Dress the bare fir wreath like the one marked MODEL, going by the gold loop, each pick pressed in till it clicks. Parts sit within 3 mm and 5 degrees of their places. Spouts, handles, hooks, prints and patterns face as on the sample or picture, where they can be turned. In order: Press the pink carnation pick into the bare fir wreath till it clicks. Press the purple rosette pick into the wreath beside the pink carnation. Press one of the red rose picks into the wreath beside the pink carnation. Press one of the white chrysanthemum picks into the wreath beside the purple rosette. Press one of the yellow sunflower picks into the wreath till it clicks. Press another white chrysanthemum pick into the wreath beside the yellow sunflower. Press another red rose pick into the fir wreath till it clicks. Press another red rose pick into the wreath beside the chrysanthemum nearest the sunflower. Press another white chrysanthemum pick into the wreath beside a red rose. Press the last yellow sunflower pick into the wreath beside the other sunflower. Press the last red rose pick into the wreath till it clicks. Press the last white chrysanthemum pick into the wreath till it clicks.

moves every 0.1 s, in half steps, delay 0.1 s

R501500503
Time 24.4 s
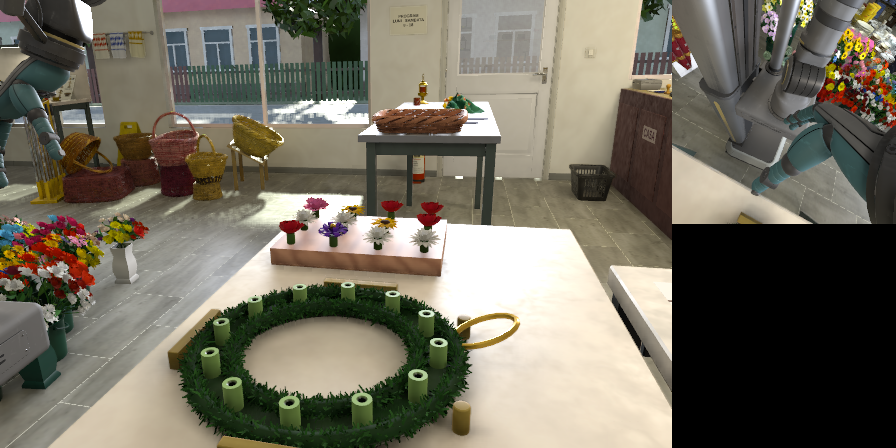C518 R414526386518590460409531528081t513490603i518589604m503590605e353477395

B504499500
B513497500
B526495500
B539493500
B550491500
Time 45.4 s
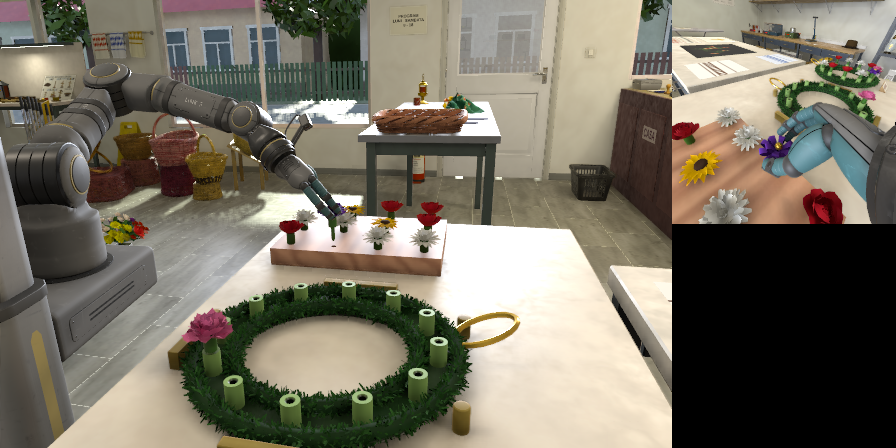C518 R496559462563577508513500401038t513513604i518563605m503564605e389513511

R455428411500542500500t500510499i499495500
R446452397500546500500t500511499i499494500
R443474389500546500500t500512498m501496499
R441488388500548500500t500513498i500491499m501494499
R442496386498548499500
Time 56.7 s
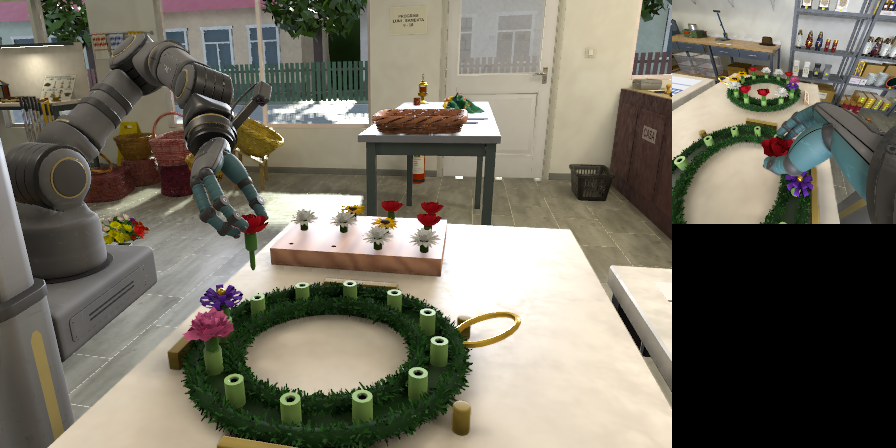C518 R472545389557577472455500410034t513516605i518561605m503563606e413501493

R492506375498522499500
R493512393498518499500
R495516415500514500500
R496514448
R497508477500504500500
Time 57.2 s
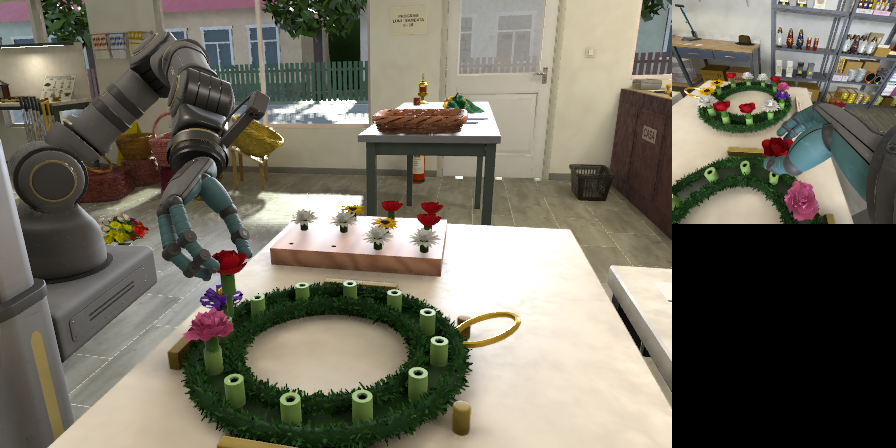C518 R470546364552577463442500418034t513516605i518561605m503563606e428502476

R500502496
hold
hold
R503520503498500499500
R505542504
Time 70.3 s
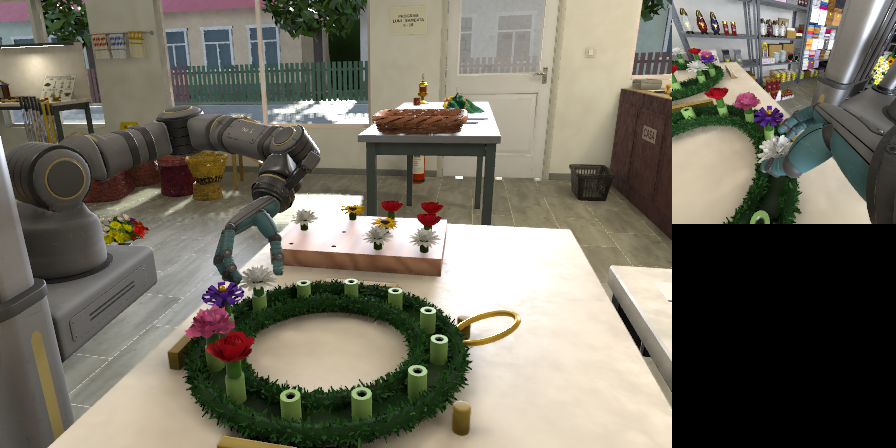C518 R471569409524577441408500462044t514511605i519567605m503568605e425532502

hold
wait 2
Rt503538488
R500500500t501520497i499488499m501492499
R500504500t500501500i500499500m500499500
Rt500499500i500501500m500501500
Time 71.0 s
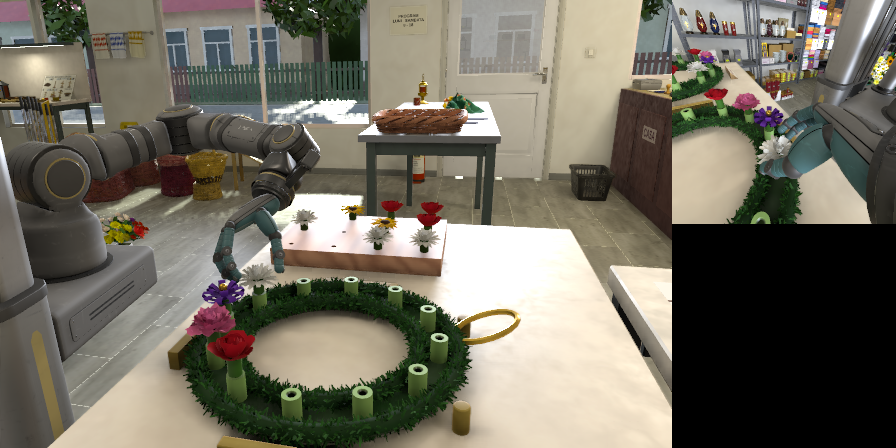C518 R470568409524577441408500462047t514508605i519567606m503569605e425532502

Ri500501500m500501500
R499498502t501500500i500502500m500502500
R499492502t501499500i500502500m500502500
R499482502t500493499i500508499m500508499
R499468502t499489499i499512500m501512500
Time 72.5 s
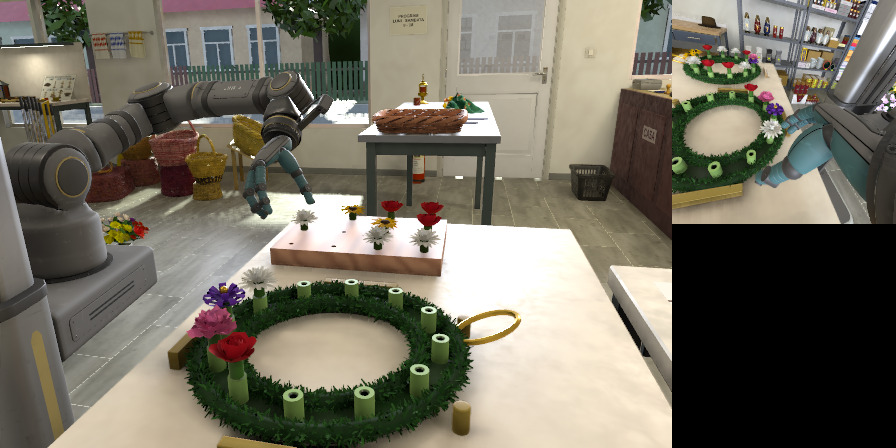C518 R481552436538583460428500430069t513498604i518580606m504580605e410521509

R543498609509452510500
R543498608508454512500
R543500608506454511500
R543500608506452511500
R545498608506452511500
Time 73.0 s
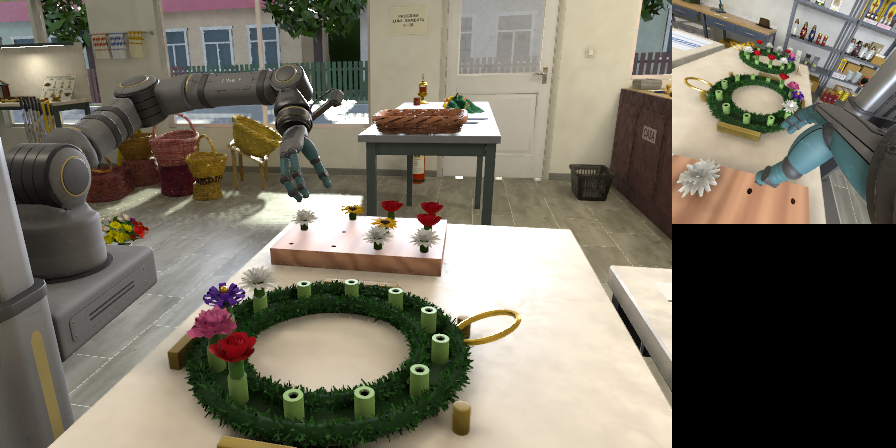C518 R491552459542588479456499410069t513498604i518580606m504580605e404518510

R544500610505452513500
R547504614503452512500
R548510616502452512500
R548524616502454512500
R546544611502454512500
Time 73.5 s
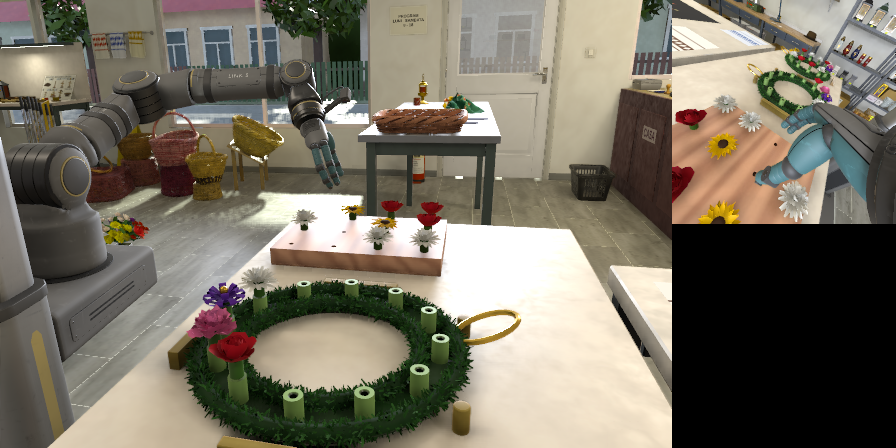C518 R500553483538592495489499401069t513498604i518580606m504580605e404516509

R539566593502458512500e524532504
R525584563500464511500
R514586534499474506500
R505576513
R503554503
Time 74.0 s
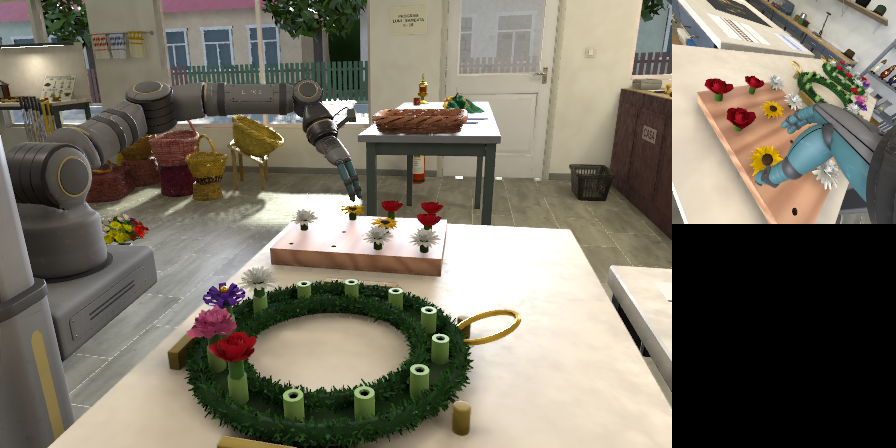C518 R507566501531595505517500401069t513498604i518580606m504580605e408522510

R500532500
R500512500
hold
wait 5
R499500497
hold
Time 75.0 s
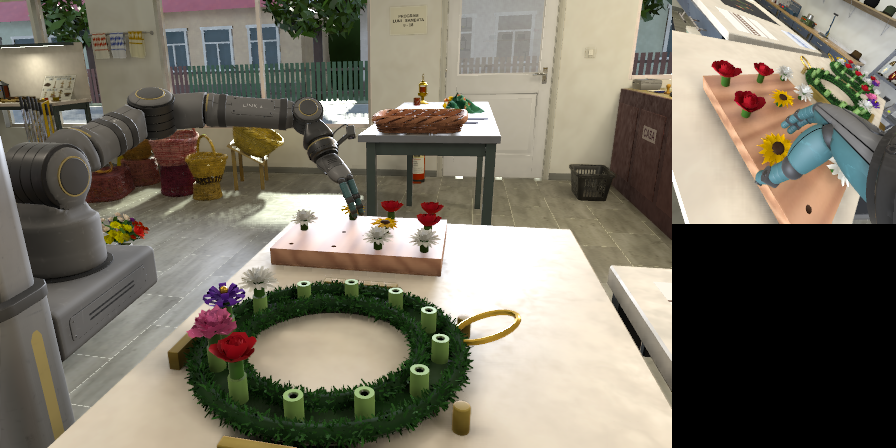C518 R507573501531595506519500402069t513498604i518580606m504580605e408524511

hold
hold
hold
Rt500506500i500495500m500494500
Rt500512500i500490500m500489500
Rt500513500i500489500m500488500
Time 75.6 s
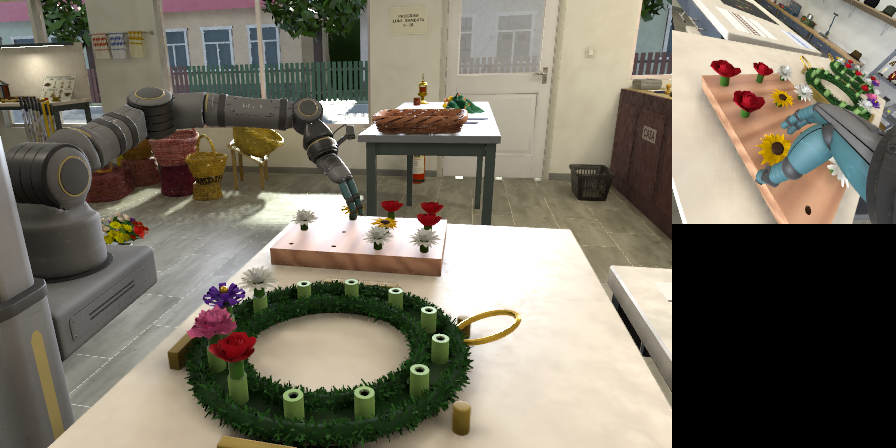C518 R507573501531595506519500402064t513501604i518577606m504578605e408524511

Rt500512500i500489500m500488500
Rt499500500i500499500m500494500
Rt500505500i500499500m500500499
Rt500511499i500497499m500500499
Rt501515499i500494499m500499499
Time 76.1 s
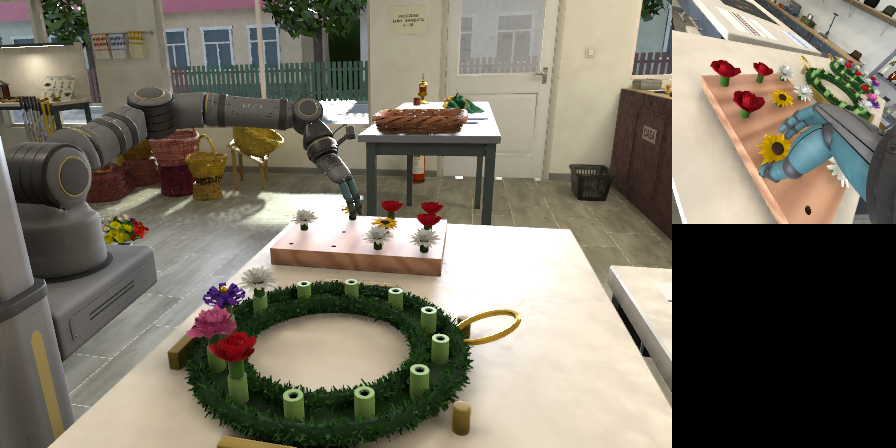C518 R507573501531595506519500402050t513507605i518570606m504570605e408524511

R500488500t501512499m500497499
R500472500t501513499i499491499m500493499
R501444498
R502414496i499491500
R503398477
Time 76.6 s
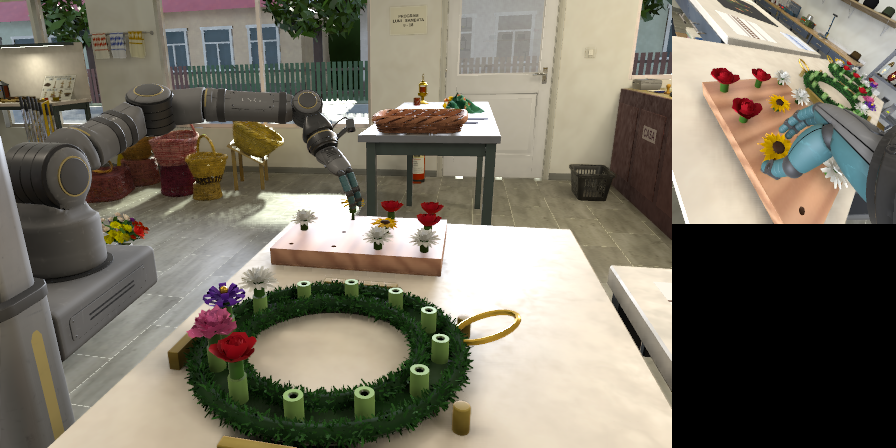C518 R507568501531595506519500402046t513510604i517568605m504569605e408523510

R507394449500502500500
R510410415
R516434387
R516460370500502500500
R518480362e521474472
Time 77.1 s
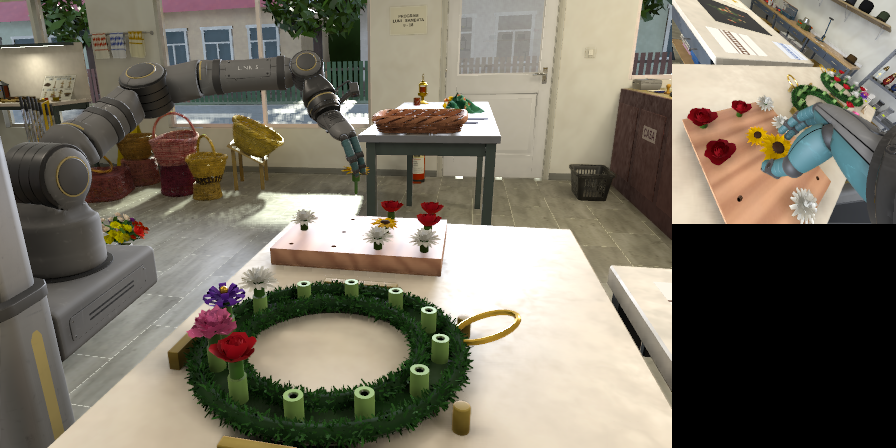C518 R509549486531595506518500402044t513511605i517567606m504567605e409513505

R517490359500502500500e525480472
R518496360500504500500
R517498359t500513498i500491499m500495500
R518500360
R517500359500502500500
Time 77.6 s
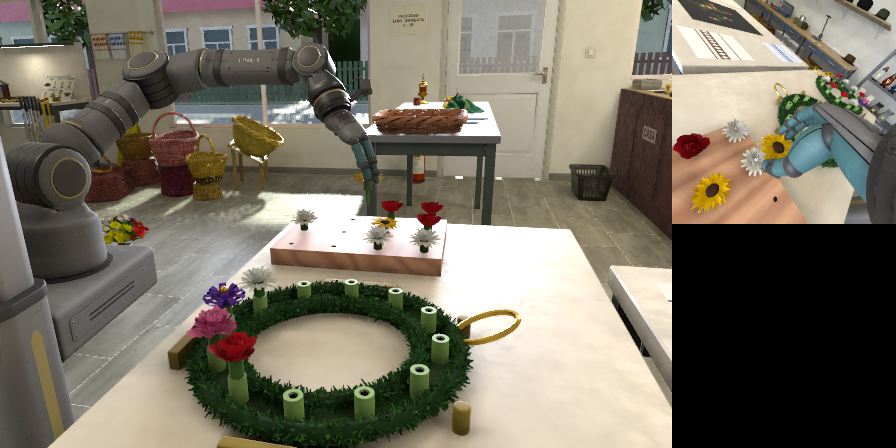C518 R513548457530595505516500401042t513512604i517567606m504567605e414508499

R518500360
R517498359498504499500
R518498360
R518498360
R518500360500502500500
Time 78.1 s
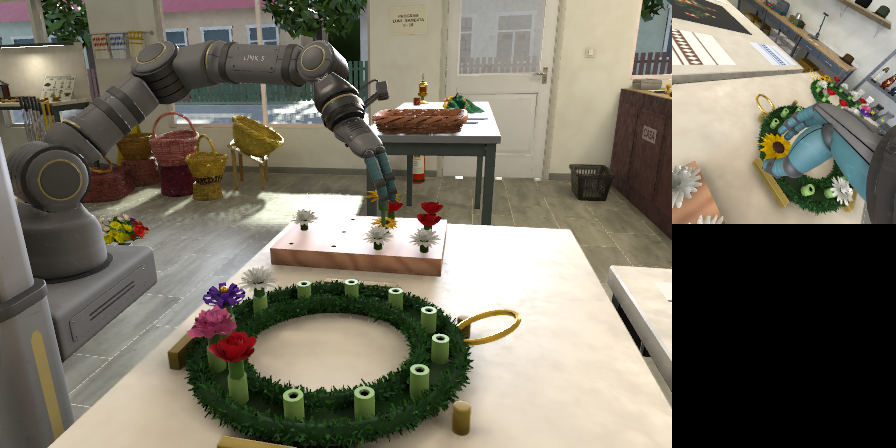C518 R516548428530595505515500401041t513513604i517566606m504567606e424505487

R518502362500502500500
R515504367
R513508382
R511514403
R507516431
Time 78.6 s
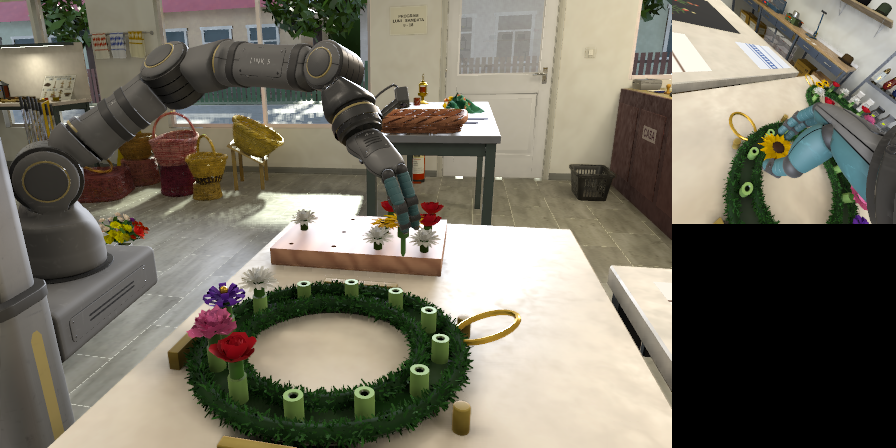C518 R520549400530595504514500401041t513513604i517566606m504567606e434506470

hold
R502504486
hold
hold
R499498502500502500500
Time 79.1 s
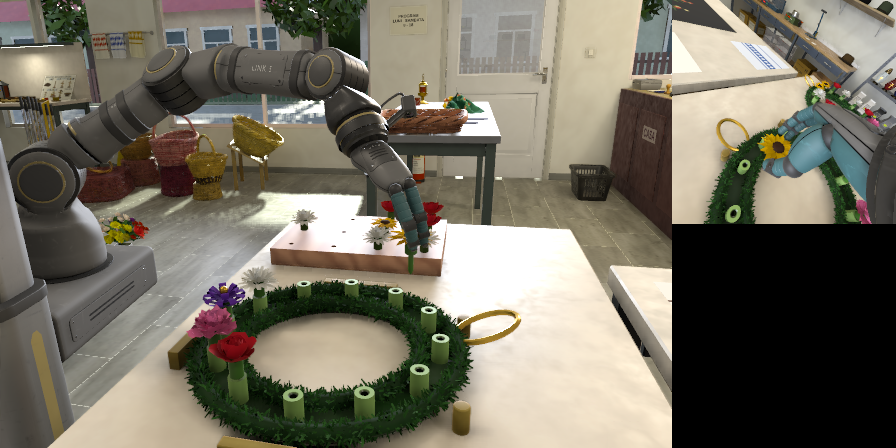C518 R521551393530595504514500401041t513513604i517566606m504567606e436508463

hold
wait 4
R500500504
hold
hold
R498498504
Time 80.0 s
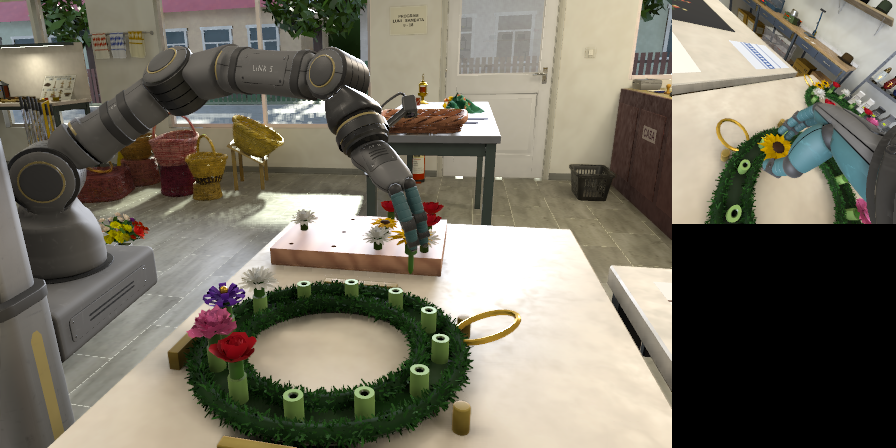C518 R521551393530595504513500401041t513513604i517566606m504567605e437508463

hold
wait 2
R519506506
R535516510
R538534512
R528548510
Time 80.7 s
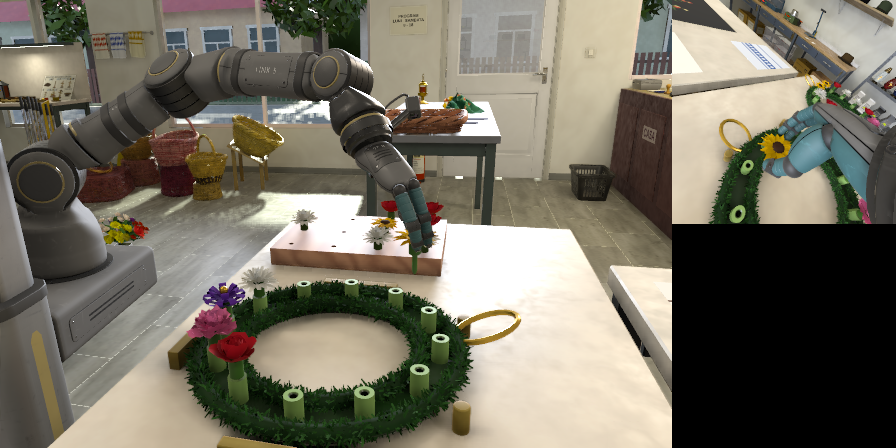C518 R523552394530595504513500401041t513513604i517566606m504567605e438510462

R515554506
R506556502
R501552503
R499544502e507518509
R499528502e505514509
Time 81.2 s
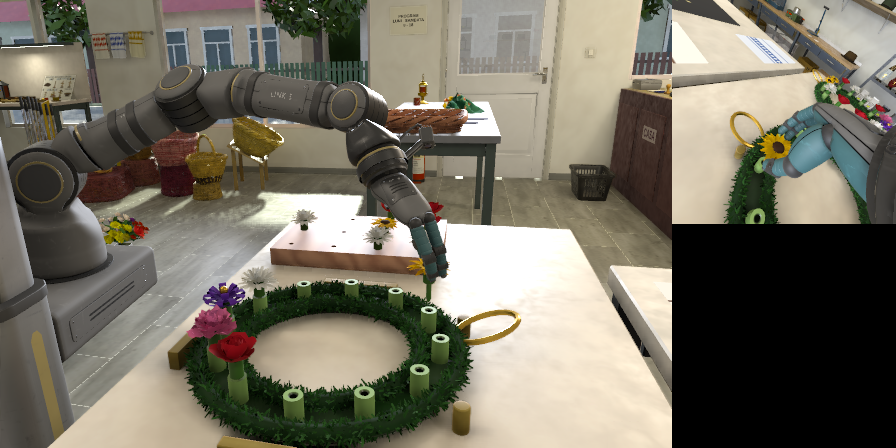C518 R527562395530595504513500401042t513512604i517566606m504567606e441515462

hold
hold
hold
hold
R499514502t501523496i500486498m500491498
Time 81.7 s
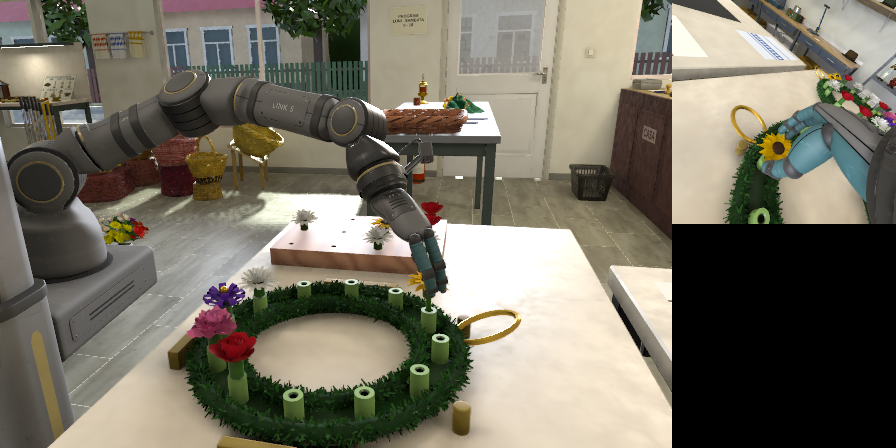C518 R527566395530595504513500401045t512510604i518567606m503568606e441517463

R499528502t503534491i500478495m500487496
R499538502t503536490m500486496
R499536502i499477495
R499526502
R499520502500500500500
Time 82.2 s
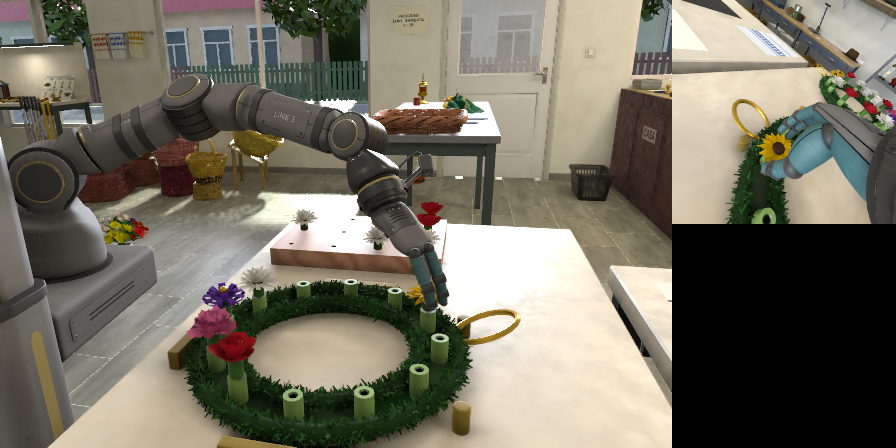C518 R527571395531595504513500401046t512509605i519567606m503568605e442518463

R499520502
R499516502
R499502502
R499488502
R499486502
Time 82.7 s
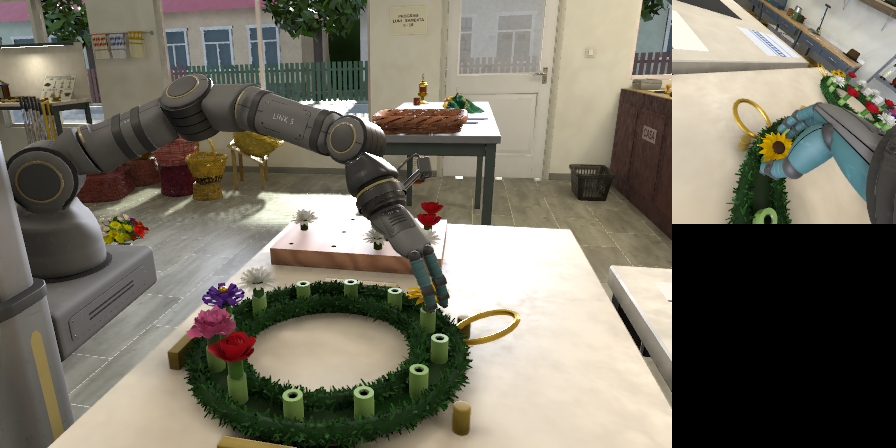C518 R527571395531595504513500401047t513509605i519568606m503568605e442518463

hold
hold
hold
hold
hold
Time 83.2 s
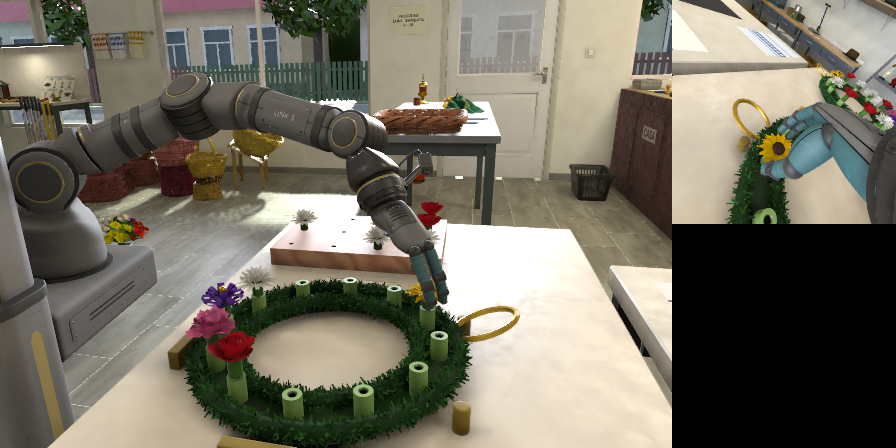C518 R527570395530595504513500401047t512508605i519567606m502569605e442518463

R499500502t502520497i499488498m501493499
R499502502t499500500i500499500m500499500
Rt500499500i500501500m500501500
R499494502t500499500i500502500m500502500
R497478501t500499500i500502500m500502500
R498458504t500499500i500503500m500503500
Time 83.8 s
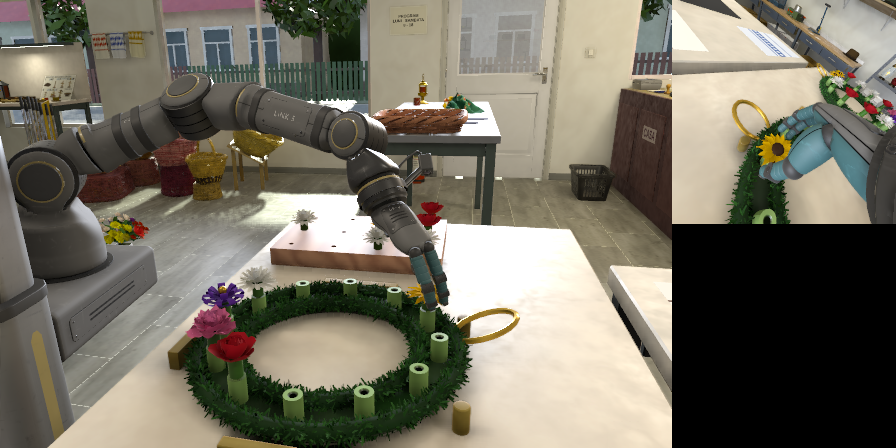C518 R527570395531595504513500401053t512505605i519570606m502571606e442518463

R499436513500502496500t500493500i500508500m500508500
R503422529499502491500t501492500i499510500m501510500
R506426561503504484500t501494500m501507500
R510444593502506481500t500498500
R513466618503508477500
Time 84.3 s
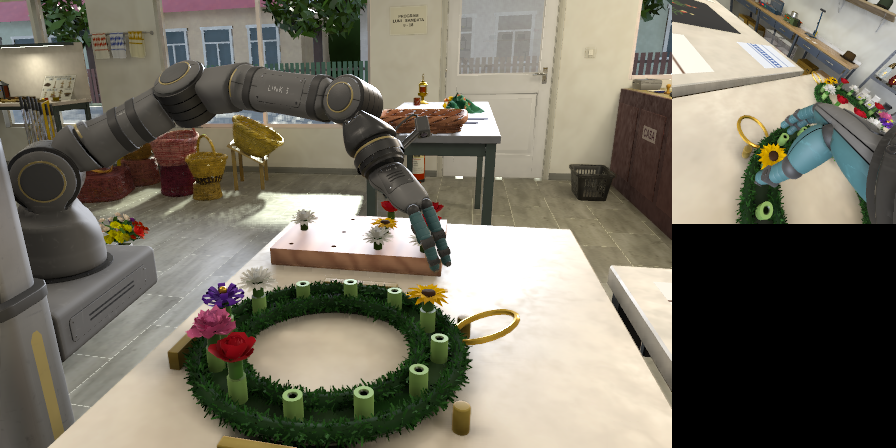C518 R528557401536593504511500401070t513498605i518580606m503580606e439513466

R516480631502508475500t500501500
R517492633503508473500e466514590
R516498635503508473500
R514506634500508474500
R515514633500508474500
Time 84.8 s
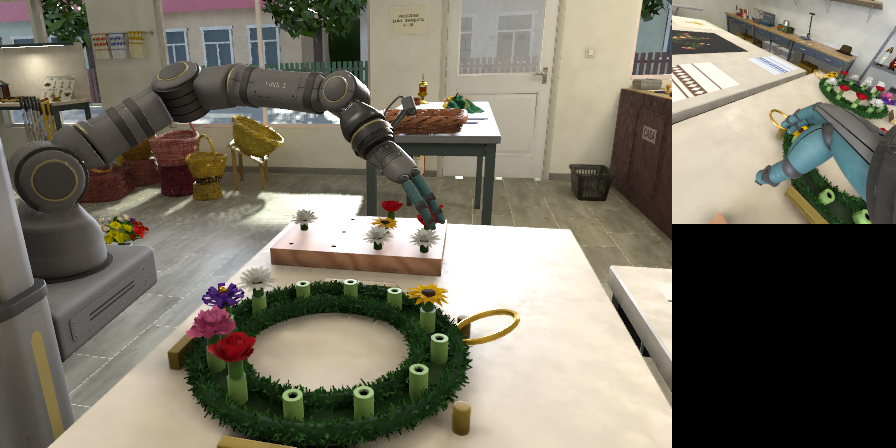C518 R532554427553585503506500400069t513499605i518580606m503580606e432513483

R515530628499508476500
R514544615501506477500
R511562587502506481500
R506574553502504486500
R502574525
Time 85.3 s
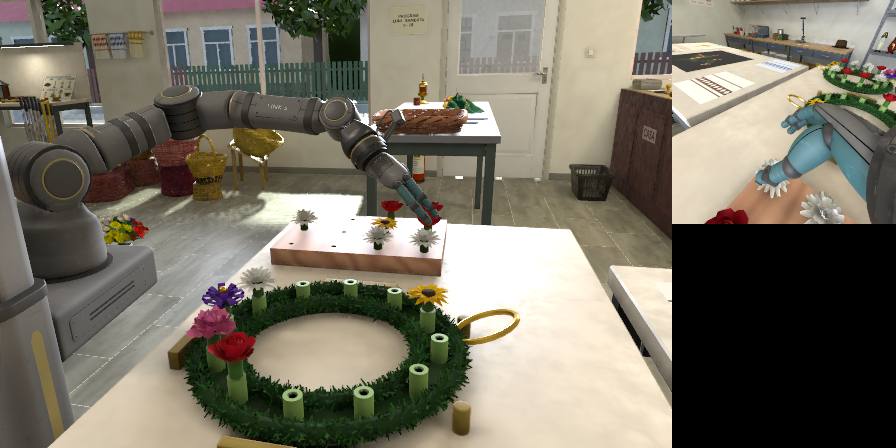C518 R535561450566575500500500400069t513499605i518580606m503580606e427523497

R501562509500500496500
R499538502
hold
hold
R499500502
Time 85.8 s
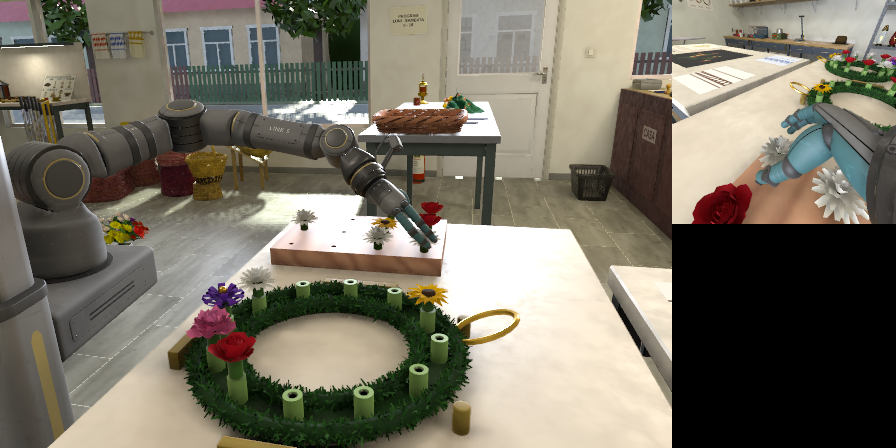C518 R535571452568573500500500400069t513499605i518580606m503580606e426530500

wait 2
Rt500505500i500496500m500495500
Rt500511500i500490500m500490500
Rt500511500i500490500m500489500
Rt500511500i500490500m500488500
Rt500498500m500494500
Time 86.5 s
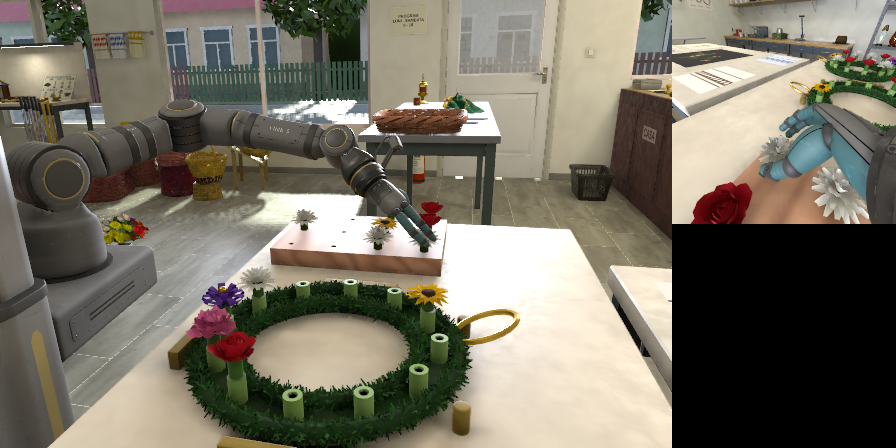C518 R535571452568573500500500400052t513507605i518572606m503571606e426530500

Rt500504500i499500500m500500499
Rt500509500i499499500m500500499
Rt501515499i499497500m500499499
R500490500t501512499i500495499m500497499
R500472500t501511499i500492499m500494499
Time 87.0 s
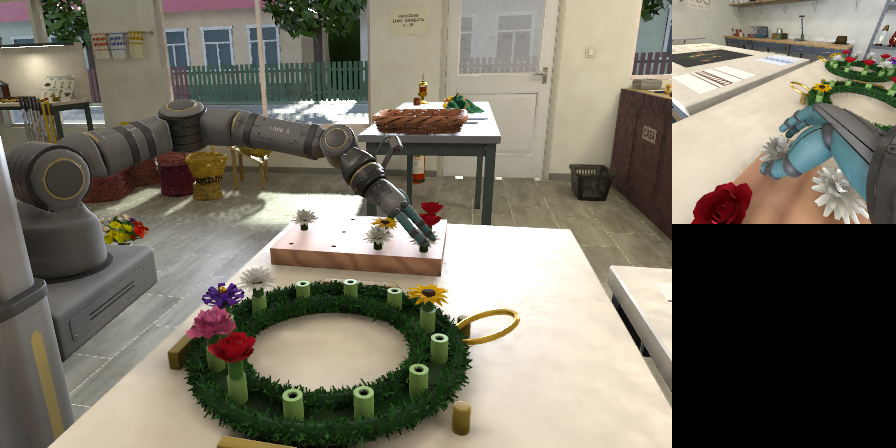C518 R535571452568573500500500400049t513510605i517571606m503571605e426530500

R500444500500502500500t500511499i500491499m500493499
R498416499500504500500i500491499m500492499
R492396483500508500500t500512498
R482390460500512500500
R471402431500516500500
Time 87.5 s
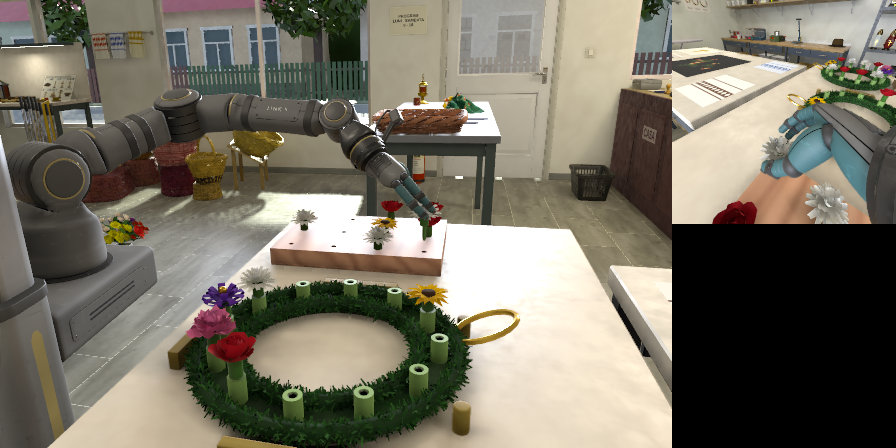C518 R535557451568573498497500400045t513511605i518568605m503568605e426525499

R459426407500516500500e498464484
R452454388500518500500
R448476378500518500500
R447492375500518500500
R448500378498516499500
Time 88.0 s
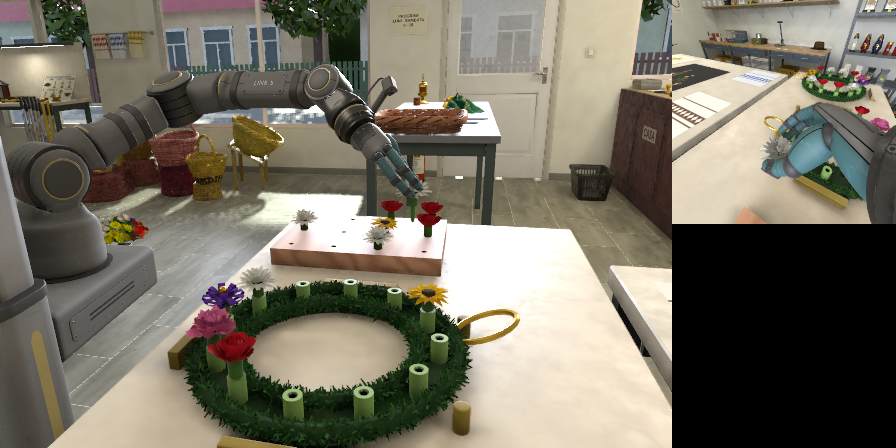C518 R526545430567573490485500401043t513512604i518568605m503568605e425517495

R454510393498514499500
R461516412500510500500
R471518440500508500500
R484512467
hold
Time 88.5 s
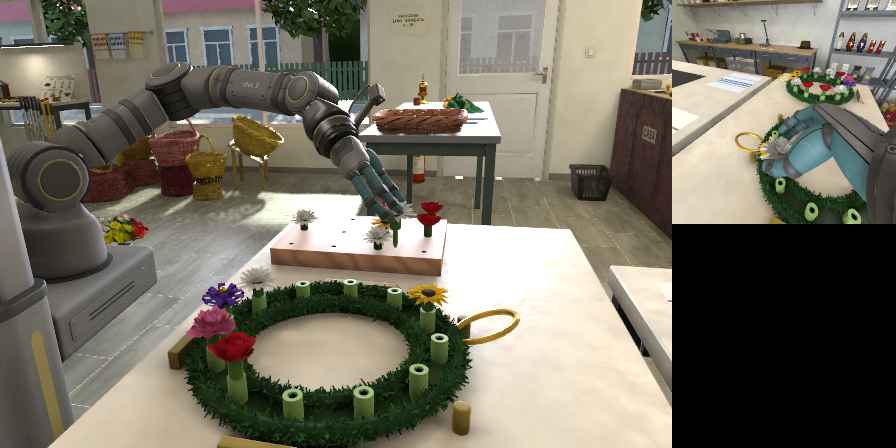C518 R518547410566573485477500403043t513512604i518567605m503568605e427513491

hold
hold
hold
R500520504
R501544507
R503568508
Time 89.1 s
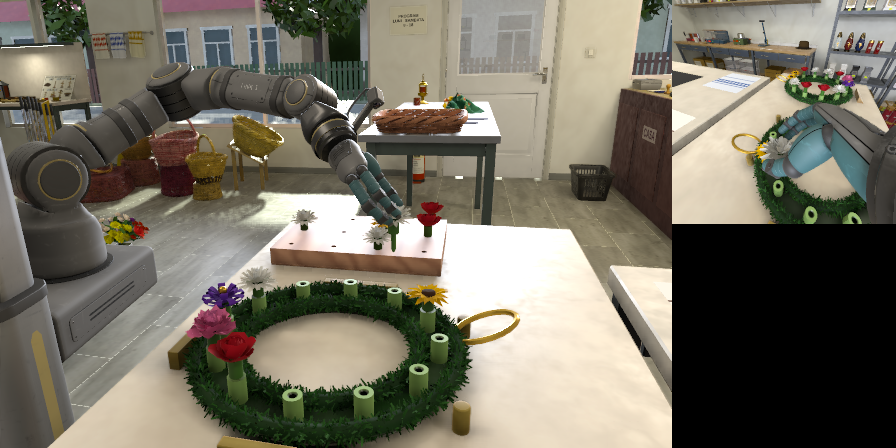C518 R517548409566573484477500403043t513512604i518567605m503567605e427513491

R502576505
R501570503
R499556502
R499534502
Rt499510499m501496500
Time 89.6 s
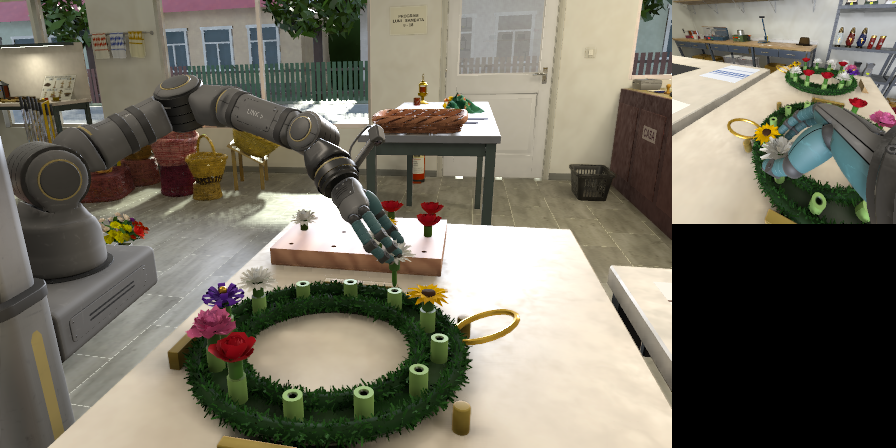C518 R518562410566573484477500403043t513512604i518567605m503567605e429519492

hold
hold
hold
R500514500t501518497i500489499m500493498
R500528500t503529492i500482497m500489497
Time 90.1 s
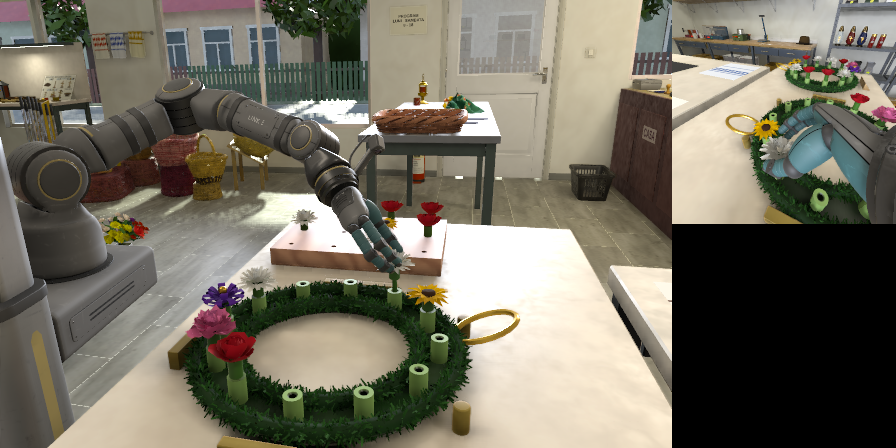C518 R518565410566573484477500403043t512512604i518567605m504568605e430520492

R500536500t503531491i500481496m500488497
R499536502t503533490i499479495m500486497
R499528502i499479495m500485497
R499522502
hold
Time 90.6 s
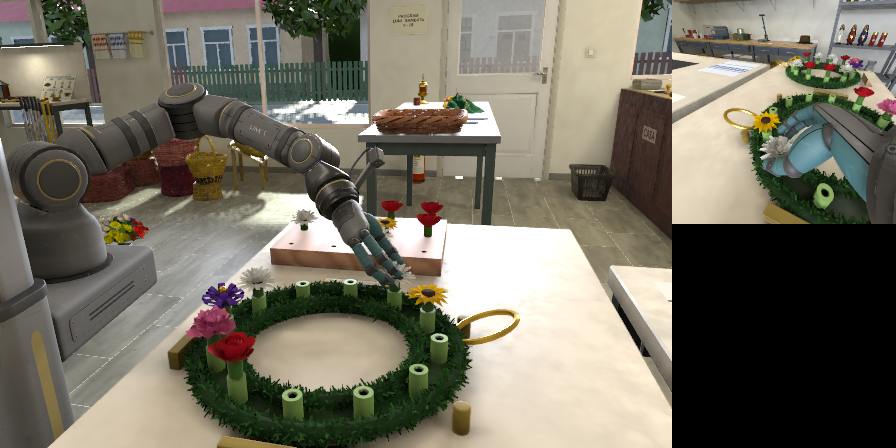C518 R518569410567573484477500403040t513514604i519566605m504567605e431522492

R501516503t502534489m499486497
R501502503
R501490503
R501488503
hold
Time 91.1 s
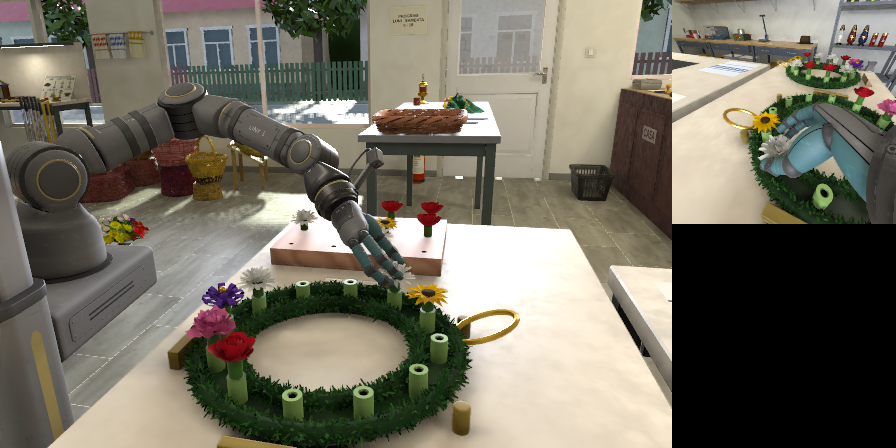C518 R518569410567573484477500403043t515512605i520567605m504568605e431522492

hold
hold
hold
hold
Rt502520497i499488499m501491499
R498500504t500501500i500499500m500499500
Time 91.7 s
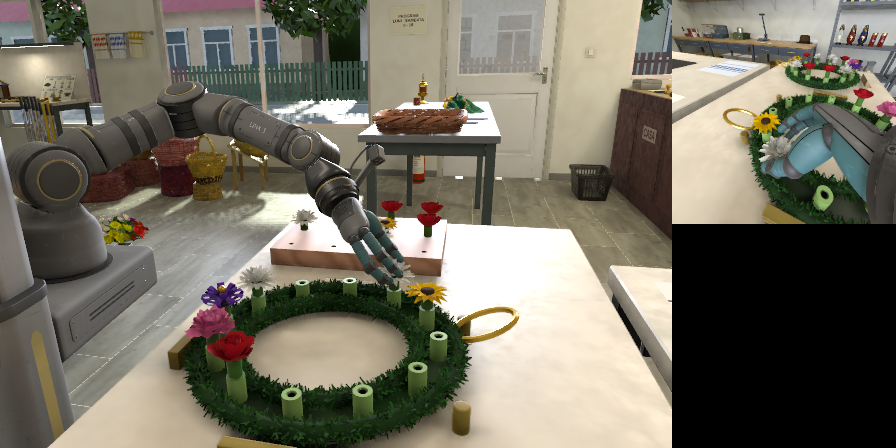C518 R518568410566573484477500403046t513510605i519568605m502569606e430521492

Rt500499500i500501500m501500500
R499494502m500501500
R499478502t501500500i500501500m500501500
R500458504t500499500i500501500m500501500
R506434518500496500500t501492499i499507499m500507499
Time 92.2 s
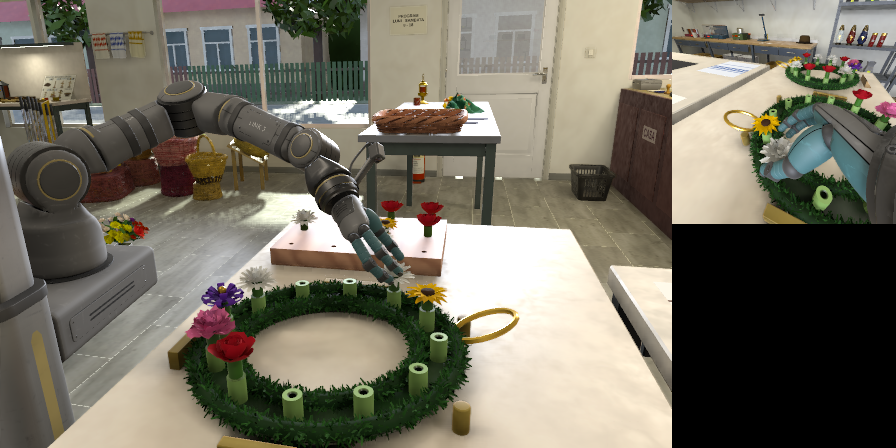C518 R518567410566573484477500403052t513507605i519571606m503572606e430521492

R512420538500494500500t500489500i499512500m501513499
R526426572500490500500t500492500i499509500m501509500
R537444603498488499500i499503500m501503500
R545468624498486499500m500497500
R548482631499486497500t500501500
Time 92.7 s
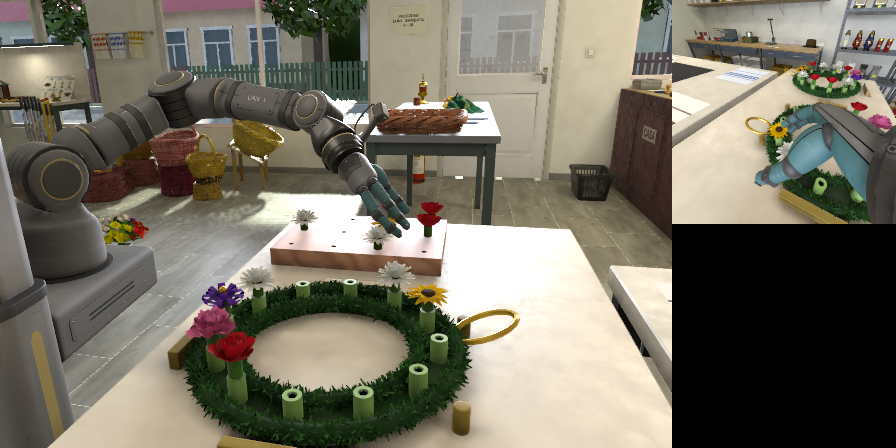C518 R522553422567573488482500402071t513498605i518580606m504582605e426517494

R549492634501484498500
R549498636501484498500
R549502636501484498500
R549510636501484498500
R546524631501484498500
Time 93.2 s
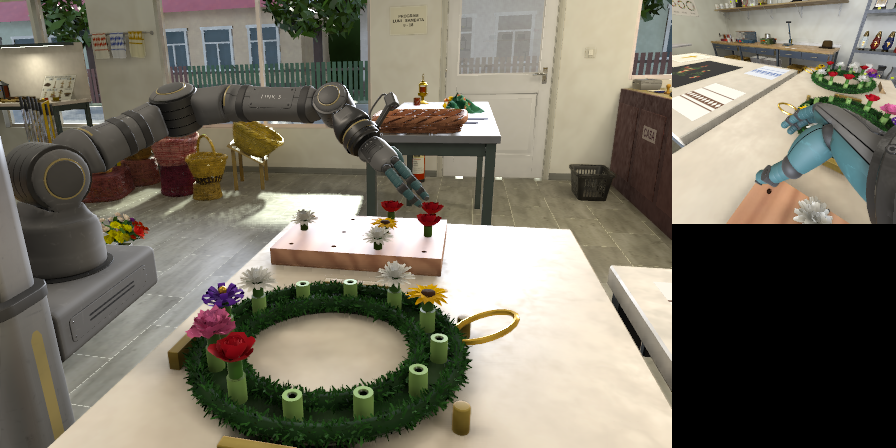C518 R533552450569572495493500400069t513499605i518580605m503580605e424522499

R544544621501486498500
R532566592500488500500e511554505
R522582560500490500500
R510580528
R504566510
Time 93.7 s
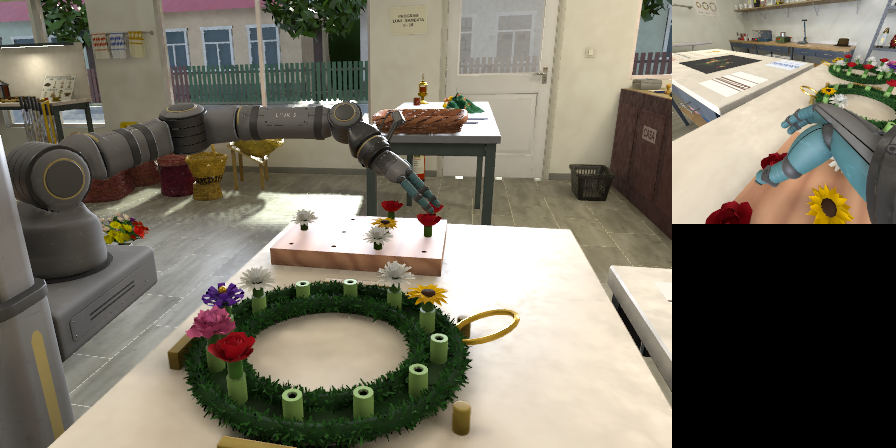C518 R540564471570572501502500400069t513499605i518580605m503580605e426531500

R501542503
R500520500
hold
hold
hold
hold
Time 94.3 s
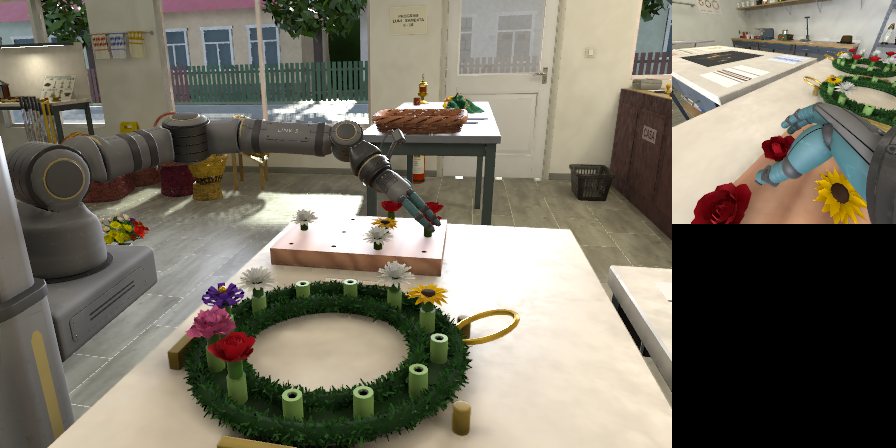C518 R540571471570572502503500400069t513499605i518580605m503580605e427536501

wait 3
R498498499
hold
hold
R500500500
hold
Rt500502500i500498500m500497500
Rt500508500i500492500m500492500
Rt500512500i500489500m500488500
Rt500511500i500489500m500488500
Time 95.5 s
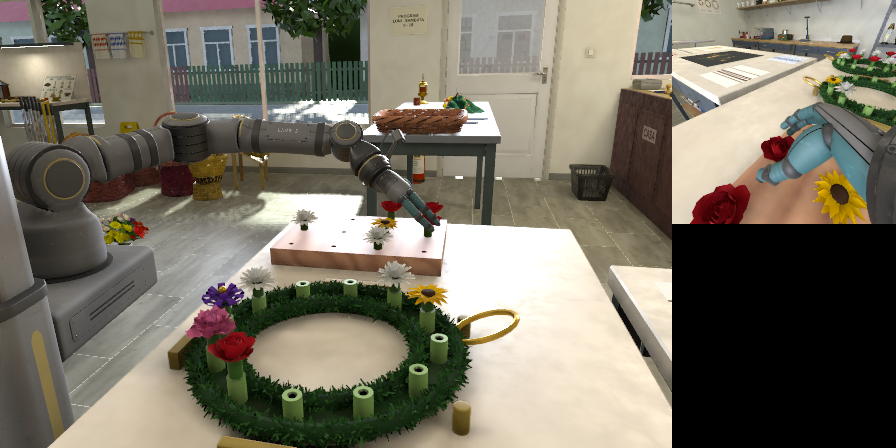C518 R540571471570572502503500400060t513503605i518575606m503575605e427536501

Rt500511500i500489500m500488500
Rt500510500i500488500m500489500
Rt499500500i500499500m500500499
Rt500505499i500499499m500500499
Rt501511499i499498499m500499499
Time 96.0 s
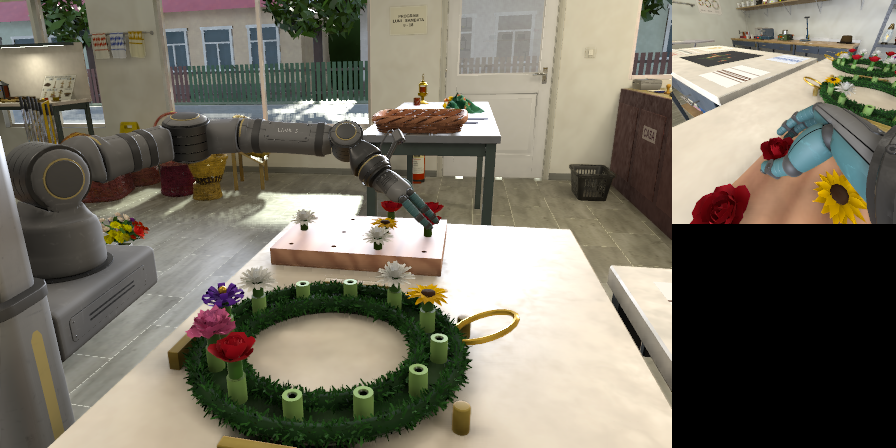C518 R540571471570572502503500400042t513510605i518564606m503565606e427536501

Rt501512498i499495499m500497499
R500496500t501513498i500492499m500494499
R500480500t500510499
R500458500t500507499i500494499
R499426497500502500500
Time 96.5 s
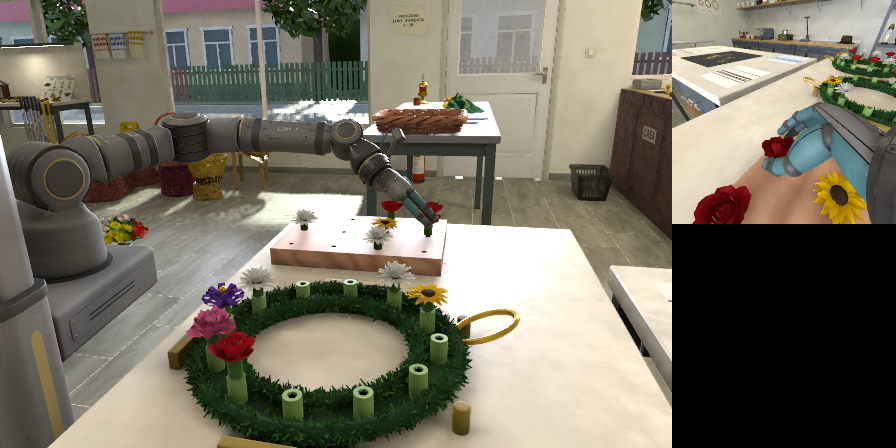C518 R541569471570572502503500400038t513514604i518564605m503564605e427535501

R496400490500504500500
R492390464500508500500t500508499i500496500
R485396433500510500500
R480420400500514500500
R476446379500516500500
